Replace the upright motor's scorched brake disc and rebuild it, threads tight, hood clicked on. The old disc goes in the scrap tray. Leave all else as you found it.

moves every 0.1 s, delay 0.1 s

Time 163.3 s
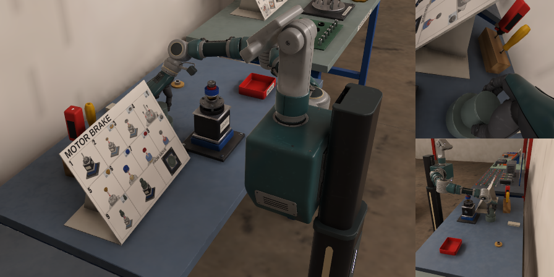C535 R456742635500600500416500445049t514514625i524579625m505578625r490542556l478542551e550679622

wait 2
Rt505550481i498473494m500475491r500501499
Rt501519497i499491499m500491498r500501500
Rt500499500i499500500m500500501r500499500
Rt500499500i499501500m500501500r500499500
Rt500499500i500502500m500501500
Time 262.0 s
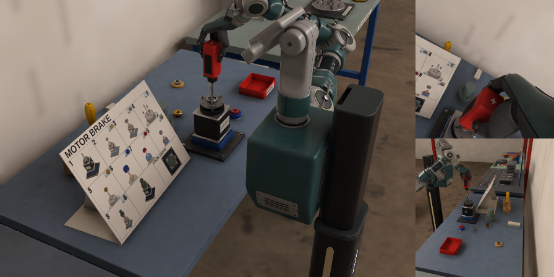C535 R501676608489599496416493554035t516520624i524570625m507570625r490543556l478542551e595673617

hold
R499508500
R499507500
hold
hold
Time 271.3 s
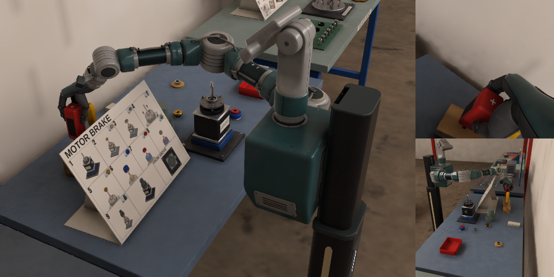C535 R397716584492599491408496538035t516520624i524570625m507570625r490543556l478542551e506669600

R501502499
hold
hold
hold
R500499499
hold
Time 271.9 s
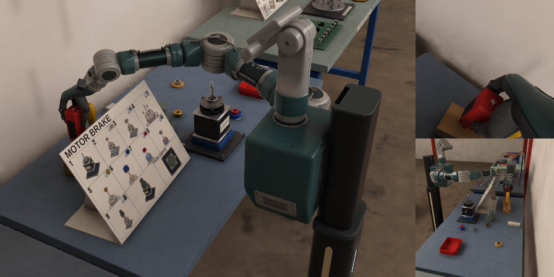C535 R397717584491599491408496538035t516520624i524570625m507570625r490543556l478542551e506669600

hold
R501499498
R501500498t504540486i497480494m499483493
Rt501518497i499492498m499492498
R501501498t500499500i500501500m500500501
Rm500501500
Rt500499500i500502500m500502500
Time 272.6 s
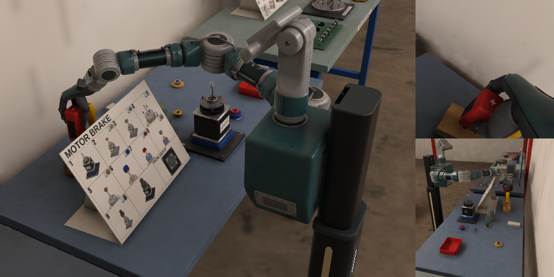C535 R397717584491599491408496538038t516518625i524571625m506571625r490543556l478542551e505669600

Rt500499499i500502500m500502499
Rt500496500i500504500m500504500
Rt500494500i500508500m500508500r500500503l500499501
Rt499496500i500505500m500506500r500498506l501498505
Rt499499500r500497507l500499504
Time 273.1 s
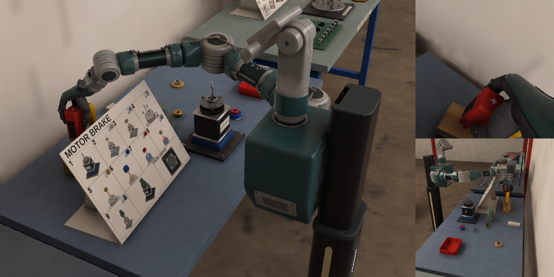C535 R397718584492599491408496538048t516514624i524577625m507576625r490543557l478541551e505669600

Rt499501500r500499504l500499503
R501491499t500502500r500500502l501498503
R501481499r500500502
R501466499t500501500l501499502
R501456498r500500502l500500501
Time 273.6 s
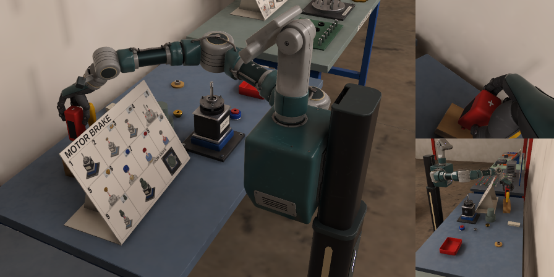C535 R397714584492599491408496539051t515514624i524579625m507580625r490541564l479538557e506668600

R510453501500498500500r500500501l500501501e506479500
R522458504501496499500r500499501
R535467510501494499500l500501501
R544477513501493499500
R549484515501492499500l500500501
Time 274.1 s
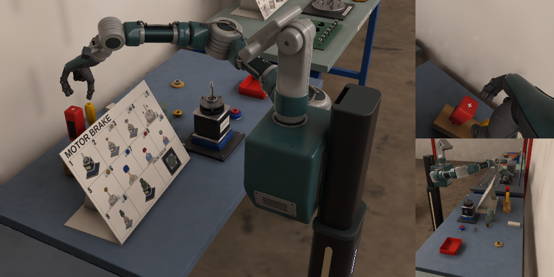C535 R405693586493599491406496534051t515514624i524579625m507580625r490540566l479539559e512659603

R550486514501492500500e544500526
R550490514500491499500e544502523
R550494514501491499500e544504520
R550497515501491499500
R551499515501491499500
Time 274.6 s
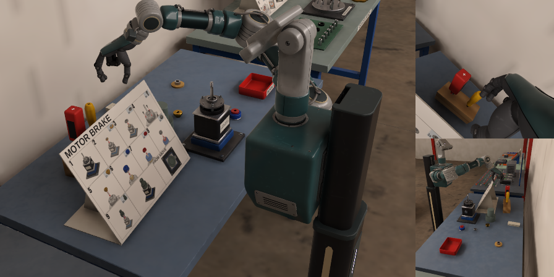C535 R431687595495600492402496519051t515514624i524579625m507580625r490540566l478539560e536659616

R552500515501491498500
R551501515501492498500
R550503515501492499500
R550506515501491499500
R550508515501491499500
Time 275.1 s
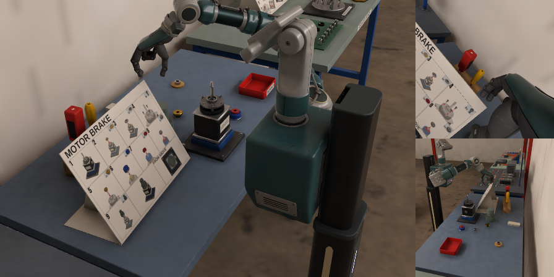C535 R458687603497600493400497504051t515514624i524579625m507580625r490540566l478539560e561665622

R550511514501491498500
R549513514501492499500
R548514514500492499500
R547513514500492499500
R544512513501492499500
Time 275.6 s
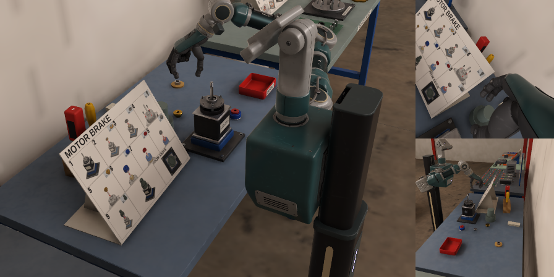C535 R484693611499600494401499489051t515514624i524579625m507580625r490540566l478539560e585674620

R535510510501494499500
R525507506501496499500
R513503503
R505501501500499499500
hold
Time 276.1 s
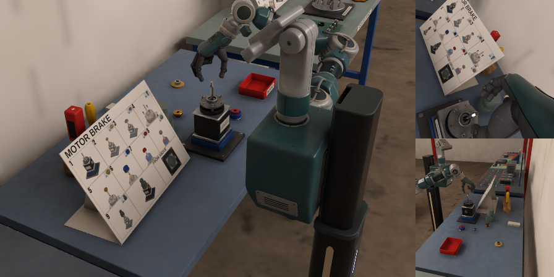C535 R501698617501600495402500479051t515514624i524579625m507580625r490540566l478539560e599679616

hold
R500506495t500502500i499498500m500499500
R500513493t500501500i499499500
R501519495t500512499i499494499m500494499r500500499l501500499
R501521498t500502500i500498500m500498500r500501500l501500500
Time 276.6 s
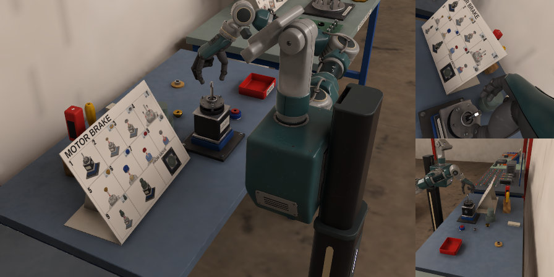C535 R501700616501600495402500479049t515515624i524578625m507579625r490540566l478539560e599679616

R500521499t500507500i500496500m500496500
R500519498t501521495i499489498m499489497r500501498l500501498
R500516498t500503500i500498500m500498500r500499500l500501500
R500511499t500493501i501503501m500502501r500499501l500500501
R500505499
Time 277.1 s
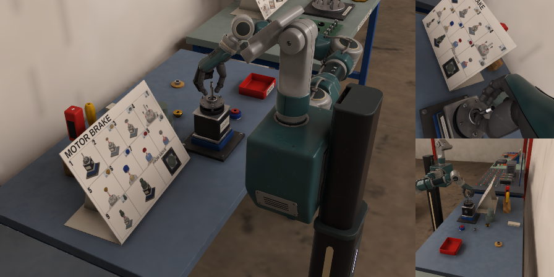C535 R501711615502600495402500479021t516533622i523568624m506569623r490541565l479540558e602681614

hold
Ri500501500m500501500
hold
R501500499
R501501499
R502503499
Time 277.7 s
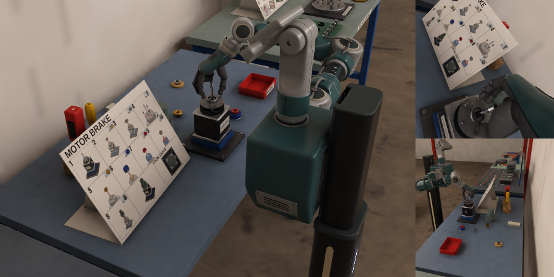C535 R501713615501600495402500479040t515519624i524575626m506575625r490540566l479539560e603681614

R501505499
R501505499
R500505498
R500505498
R500505498
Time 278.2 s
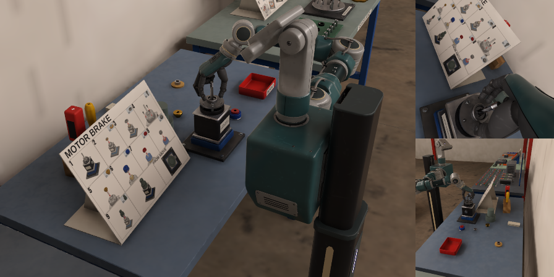C535 R501715616501600495402500479040t515519624i524575626m506575625r490540566l479539560e603681614

R501505499
R501504499
R500504499
R500505498
R500499499i500502500
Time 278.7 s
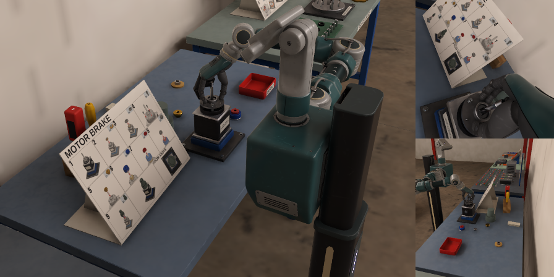C535 R501718616501600495402500479040t515519624i524573625m506575625r490540566l479539560e604681613

Ri500503500
Ri500503500
hold
R500499498i500503500
hold
R500500498t500503500i500499500m500498500
R500502498t500509500i500493500m500492500
R500504498t500503500i500500501m500499500
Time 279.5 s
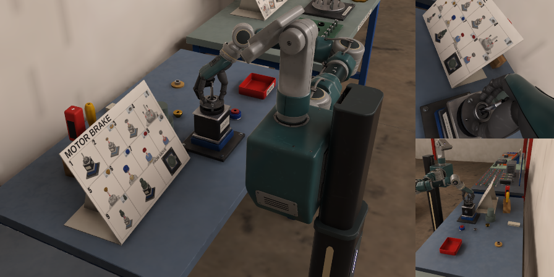C535 R501717616501600495402500479039t515520624i523574625m506574625r490540566l479539560e604681613

R500504499t500511498i500496500m500495499r500501498l500500498
Rt501521494i499492498m500491497r500500497
Rt502528491i499487497m499487496r500500497l501500497
Rr500500497
Rt502526491i499490497m499486495r500500497l501501497
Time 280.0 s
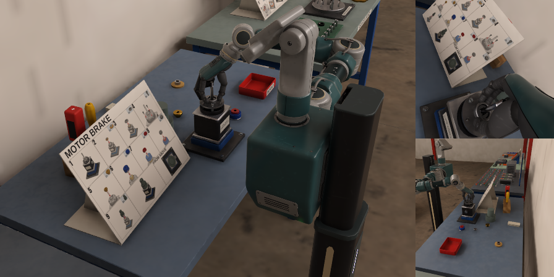C535 R501718615501600495402500479028t516526624i523567625m506570624r490540563l479539557e604681613

R500503499r500500497
Rr500500497l500500498
Rr500500497l500500498
hold
Rr500501498l500501498
hold
R500500499
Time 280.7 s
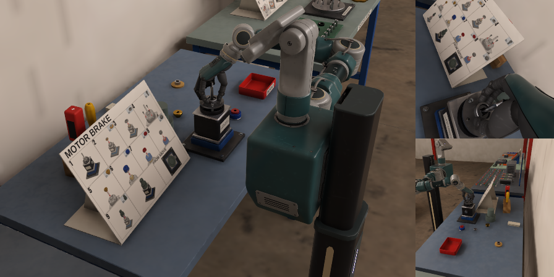C535 R501718615501600495402500478027t516526624i524566624m506570624r490540558l479540552e604681613

R500496499r500501499l500501499
R500493499
R500491499t501523493i499492498m500487496l500501499
R500490499t501525492i498491498m500485496r499501499
R500490499m500485495
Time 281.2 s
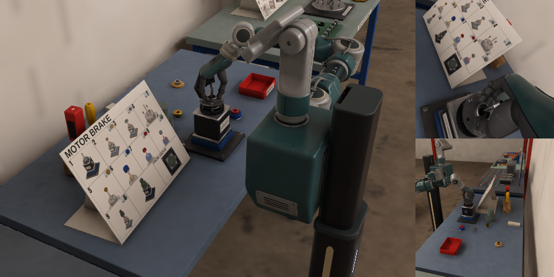C535 R501716615502600495402500479026t516527624i524566624m505571625r490541557l478542551e603681613

Rm500484494r499501499
Rt501515494i500493498m500491497r500501499
Rt500509497i500497499m500496500l500500499
Rt498501500i501502501m500499501r500501499
Rt499500500i500503501m500500501
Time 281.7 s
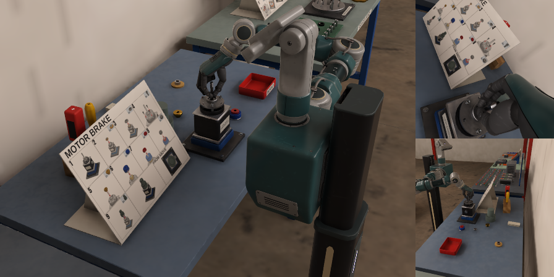C535 R502714616501600495402500479000t518542620i522555622m506559622r490543555l478542550e603681614

Ri500501500m500500499
Rt500501499i500498499m500500499r500499501l500500501
Rt500501499i500499499m500501499
Rt500500499i500501500m500502500
Rt500499499i500503500m500503500
Rt499492501i500507501m500507501r500500501l501500501
Rt497482503i501513502m500511502r500499504l501498503
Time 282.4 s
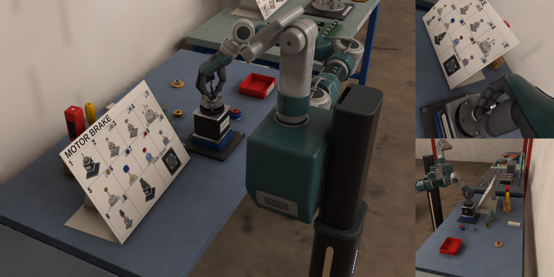C535 R501714616501600495402500479005t519540620i522558622m506561622r490542556l478542551e603681614

R500499498t497480504i501513503m500510503l501498505
Rt498487503i501509502m501507502r500499507l500499503
Ri501505501m501504501r500499505l501498503
Rr500499505l501498503
Rr500500502l501499503
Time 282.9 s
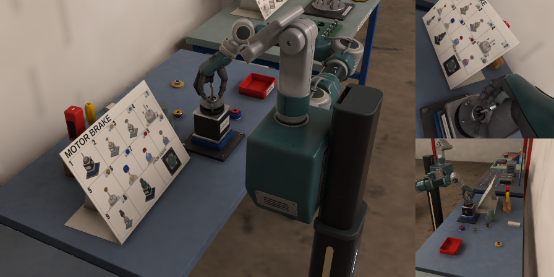C535 R501714615501600495402500479039t515519624i524573625m506573625r490541563l478540556e603681614

hold
Ri500501500r500500501
R499500499l500501501
R497500499
hold
hold
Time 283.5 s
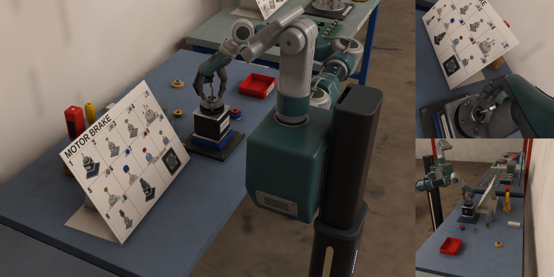C535 R501714616501600495402500479040t515519625i524575625m507574625r490540566l479539559e602681614

hold
hold
R502499498
R503500498
R503501499
R501503499
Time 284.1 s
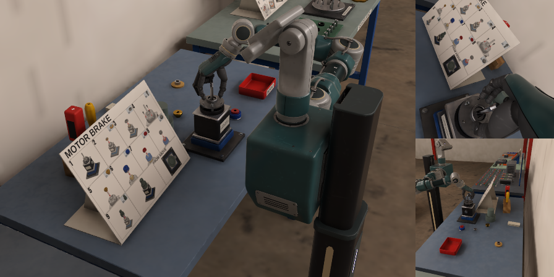C535 R501714615501600495402500479040t515519625i524575625m507574625r490540566l479539559e603681614

R500505498
R500505498
R501505499
R501504499
R500504498
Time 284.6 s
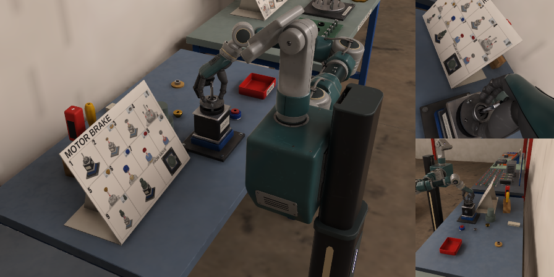C535 R501717616501600495402500479040t515519625i524575625m507574625r490540566l479539559e603681613

R500504498
R500505498
R500499499i500502501
Ri500503501
Rt500499500i500503501
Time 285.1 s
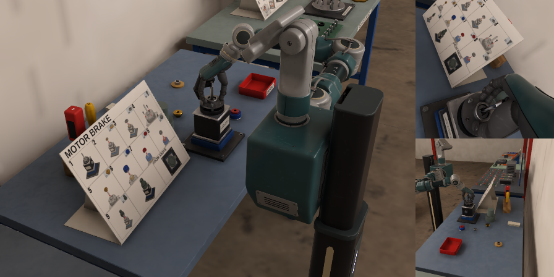C535 R501717616501600495402500479039t515519624i524573625m507574625r490540566l479539559e604681613

R500499498
Ri500504501
hold
R500500499t500504500i500497500m500497500
R500503499t500510500i500494500m500491500
R500505499t500505500i500494500m500491501
Rt500505500i500494500m500499500
Rt500509498i500496499m500496499r500500499
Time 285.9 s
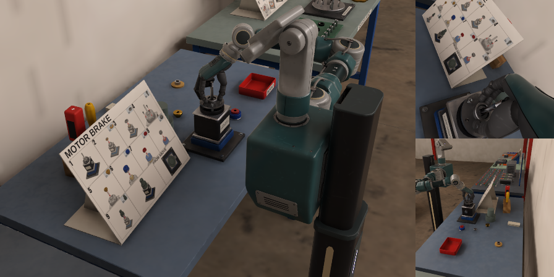C535 R501718615501600495402500479032t515522625i523568626m507570626r490540566l479539559e604681613

Rt501522494i499491497m499491497r500500497l500500498
Rt503533488i498485495m499484494
Rt503534487i498485494m499483493r500500497l501500497
Ri498484494m499483493r500500497
Ri498484495r500500497l501501498
Rm500482494r500500497l500500498
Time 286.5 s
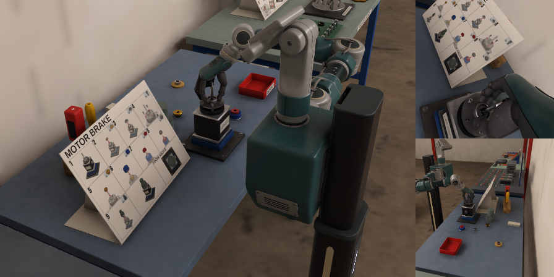C535 R501718615501600495402500479027t516526624i524566625m506569625r490540562l479539556e604681613

hold
Rr500500497l500500498
hold
R501501498r500501498l500501498
R501499498
R500497499
R500495499t501531488i497486495r499501499l500501499
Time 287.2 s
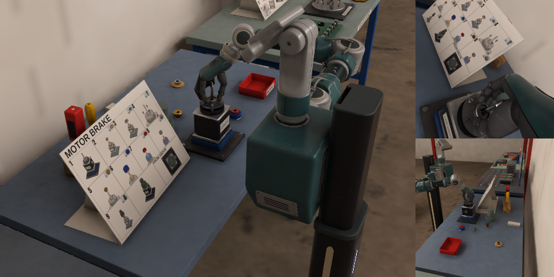C535 R501718615501600495402500479026t516526624i524565625m506569625r490541558l479541552e604681613

R500494499t500523493i498490497m500486495
R501493499m500485494r500501499l500501499
R501493499t500526491i498489496m500484493r500501499
R500493499t500529490i498487496m499483493
R500492499r500502499
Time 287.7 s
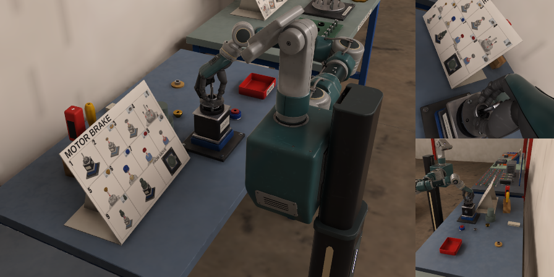C535 R501716615502600495402500479026t517526624i524565625m507570626r490542556l478542551e603681613

R500495499t502524491m499487495
Rt503522492i498493498
R499498499t498487505i501511504m501506504r500497510l501497509
Rt497483505m501507504
Rt496482504m501508504
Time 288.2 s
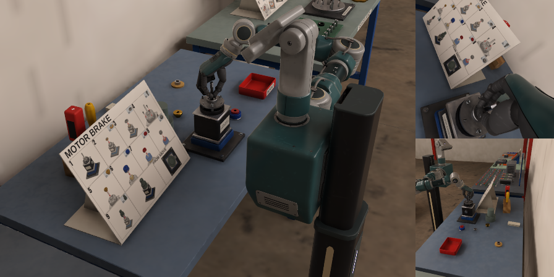C535 R502714615501600495402500479002t518541621i522556623m506559622r490542558l478541553e603681614

Rt499493501m500502501l500500502
Rt500501500r500500501
Rt501500500i500504500m500502500
Rt500494500i500509500m500508500
Rt500492500i500510500m500509500
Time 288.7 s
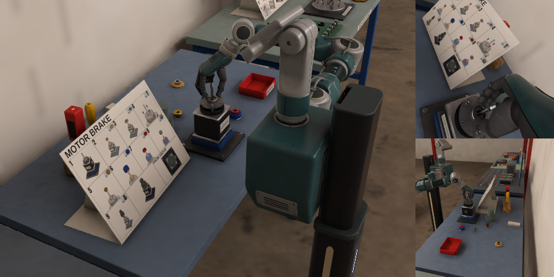C535 R501714615501600495402500479025t515526625i523566626m506567626r490540566l479539560e603681614

hold
hold
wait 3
R500499499
R498500499
hold
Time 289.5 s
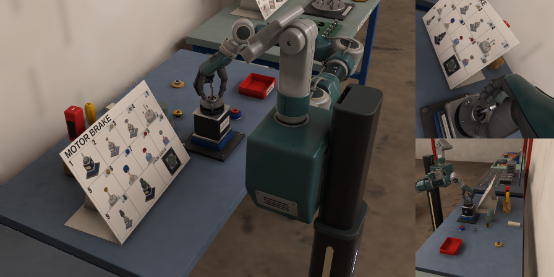C535 R501714616501600495402500479041t515519625i523575626m506575626r490540566l479539560e603681614

R499500499
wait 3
R501500498
R503500498
R503502498
R501503498
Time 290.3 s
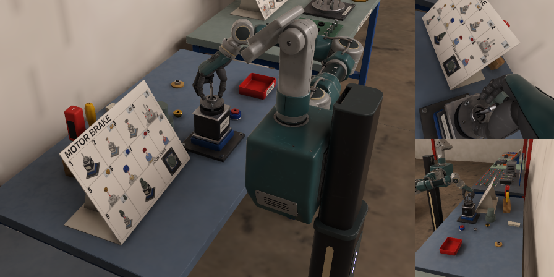C535 R501714616501600495402500479041t515519625i523575626m506575626r490540566l479539560e603681614

R500504498
R500504499
R500505499
R500505499
R501504498
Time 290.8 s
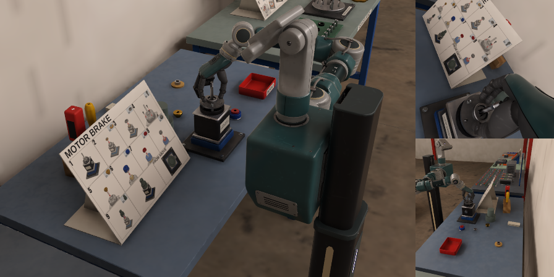C535 R501716616501600495402500479041t515519625i523575626m506575626r490540566l479539560e603681613

R501505498
R500506498
R500498499
R500498499i501503500
Ri501503500m500500499
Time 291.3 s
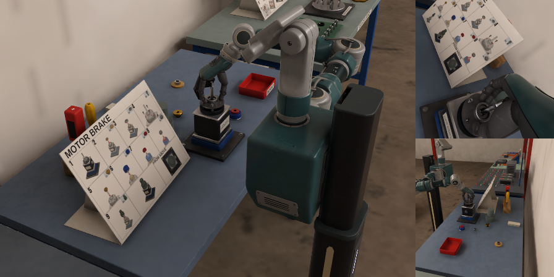C535 R501717615501600495402500479040t515519625i523573625m506575626r490540566l479539560e604681613

Ri501502500
hold
hold
R500502498t500507499i500495500m500495500
R500505498i500490500m500490500
Rt500506500i500496501
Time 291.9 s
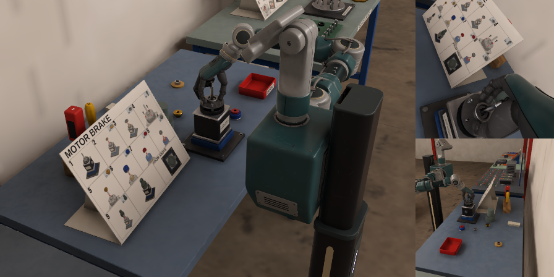C535 R501718615501600495402500479035t515521624i524571625m506572625r490540566l479539560e604681613

Ri500495500m500501500
Rt501507499i499497499m500497499
Rt502522494i498490497m500490497r500500498l500500498
Rt504534487i498484494m499482493r500500497l501500497
Rt504537484i498482493m499481492
Rt504537485i497482494m499479492r500500497l501501497
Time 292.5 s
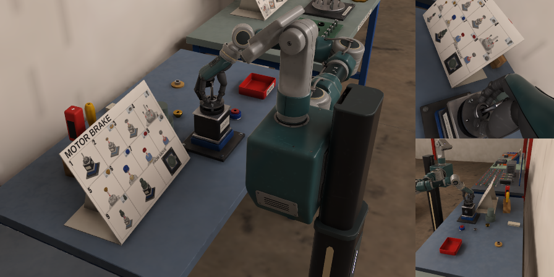C535 R501718615501600495402500478026t515526624i524564625m506569625r490540564l479539558e604681613

Rt503536485r500500497
Rl500500498
Ri498484494r500500497l500500498
Rt502533487i498485495m500481493l500500498
R500501500t501531488i498486495m500482493r500501497l500501498
R500499500t500530489i498487496m500483494l500501498
